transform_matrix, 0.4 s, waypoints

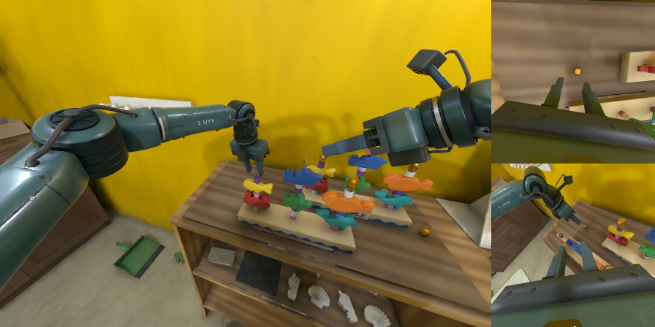R 387 -187 273, 65 48 -59, 49 -86 -16, 27. L 581 -60 101, 16 -22 -96, -61 -79 8, 36. Base. Camera 119 -5 409, 86 -4 -52, -5 -100 0
right matrix: 0.583 0.487 0.650 0.387 0.179 -0.858 0.482 -0.187 0.792 -0.165 -0.588 0.273; gripper: 0.027
left matrix: 0.772 -0.614 0.163 0.581 -0.578 -0.785 -0.222 -0.060 0.264 0.078 -0.961 0.101; gripper: 0.036
base: 0.000 0.000 0.000

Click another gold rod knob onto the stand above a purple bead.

right matrix: 0.303 0.832 0.464 0.374 0.254 -0.540 0.802 -0.307 0.918 -0.125 -0.375 0.273
left matrix: 0.829 -0.531 0.174 0.593 -0.520 -0.847 -0.110 -0.090 0.206 0.001 -0.979 0.078
